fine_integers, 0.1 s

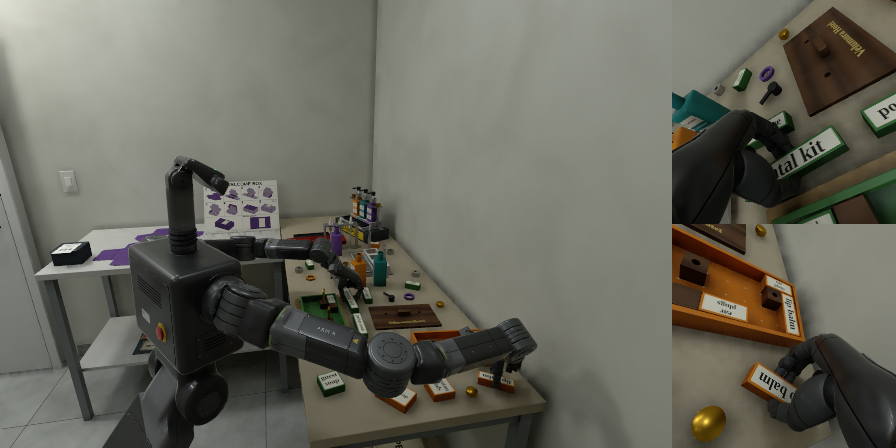R 528 -614 24, 0 0 -100, 94 34 0, 24, tips 15 27 124, 24 66 125, 7 66 125, -10 40 64, -21 39 58. L 574 -57 23, 0 0 -100, -85 53 0, 25, tips 15 -26 125, 24 -66 126, 6 -66 125, -10 -41 65, -21 -39 59. Base. Camera -330 -857 719, 68 66 -32, 69 -72 0
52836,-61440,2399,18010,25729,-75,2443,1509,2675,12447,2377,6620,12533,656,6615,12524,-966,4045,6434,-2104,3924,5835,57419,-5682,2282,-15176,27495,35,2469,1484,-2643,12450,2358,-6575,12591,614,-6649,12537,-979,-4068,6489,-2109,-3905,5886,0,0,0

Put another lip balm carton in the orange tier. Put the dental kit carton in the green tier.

52834,-61432,2408,18011,25730,-75,880,1577,3920,12107,2303,6094,12437,556,5915,12324,-966,4045,6134,-2004,3924,5535,57412,-5672,2284,-15175,27496,43,906,1592,-3952,12095,2283,-5882,12417,560,-6164,12367,-980,-4066,6258,-2009,-3905,5586,2,-4,2
